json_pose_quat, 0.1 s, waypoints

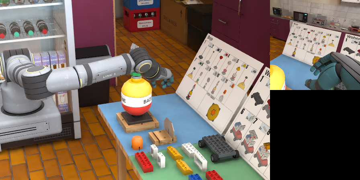R 518 -149 211, 4 58 -82, 100 -4 2, 21, tips 13 23 104, 18 56 106, 4 56 105. Base. Camera -53 -1454 805, 32 86 -40, 94 -35 -1
{"arm": {"position": [0.518, -0.149, 0.211], "rotation": [0.202, -0.686, -0.662, -0.227], "gripper": 0.021, "thumb": [0.013, 0.023, 0.104], "index": [0.018, 0.056, 0.106], "middle": [0.004, 0.056, 0.105]}, "base": [0.000, 0.000, 0.000]}

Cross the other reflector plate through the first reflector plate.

{"arm": {"position": [0.542, -0.206, 0.124], "rotation": [0.182, -0.695, -0.669, -0.191], "gripper": 0.020}, "base": [0.000, 0.000, -0.001]}
